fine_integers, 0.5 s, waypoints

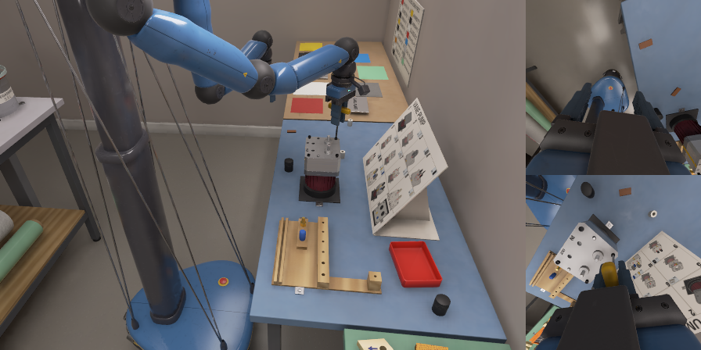R 521 205 1070, -1 1 -100, 59 80 0, 19. L 239 516 1003, 0 0 -100, 88 -47 0, 77. Base. Camera 430 -914 1650, -12 80 -59, 99 12 -3
52089,20525,106972,-9807,-29736,-38,1940,23915,51575,100309,26921,16165,-39,7735,0,0,0

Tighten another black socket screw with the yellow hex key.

52047,20499,106377,-320,-31293,25,35,23914,51564,100314,26921,16165,-38,7735,0,-9,-1
